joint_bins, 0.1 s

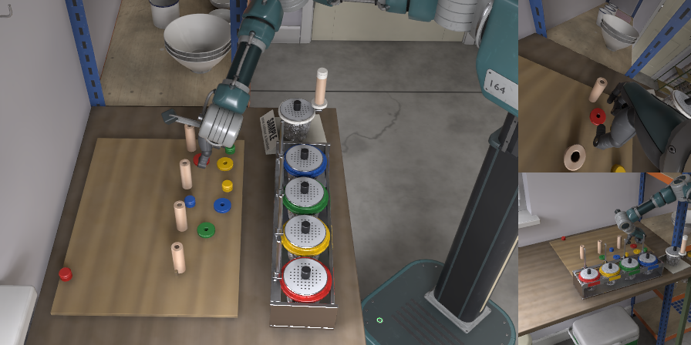R joints 87 58 -120 85 69 -91 172, 476 -462 35, 17 -16 -97, -70 -72 0, 29, tips 16 16 107, 16 78 108, 6 43 74, -10 40 66, -21 39 60. Torso joints 776. Base. Camera 1025 391 1047, -44 -52 -73, -77 64 1

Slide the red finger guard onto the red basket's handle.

123 125 128 122 128 132 128 78 128 128 128 128 128 128 128 128 128 128 128 128 128 128 128 128 128 128 128
